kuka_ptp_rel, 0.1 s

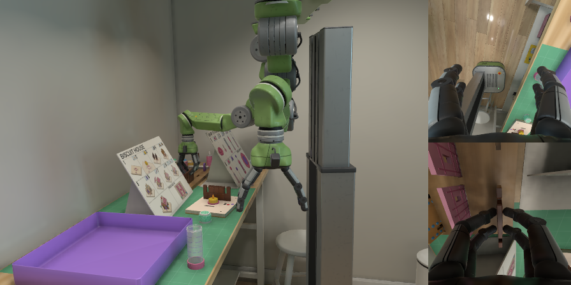R joints 27 -8 46 55 144 113 -53, 451 -386 75, 1 0 -100, -98 20 -1, 9, tips 18 -11 147, 18 14 147, -18 13 147, -18 -13 147. L joints 80 -46 80 76 124 143 -136, 132 494 209, 0 0 -100, 100 1 0, 126, tips 18 74 147, 18 -74 147, -18 -74 147, -18 74 147. Torso joints 840. Base. Camera 202 1328 496, 7 -98 -16, -100 -7 -3

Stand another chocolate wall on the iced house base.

R: GRIP(0.0)
R: SET_index({index_x 0.0, index_y -1.4, index_z 0.0})
R: SET_middle({middle_x 0.0, middle_y -1.3, middle_z 0.1})
R: SET_ring({ring_x 0.0, ring_y 1.9, ring_z 0.0})
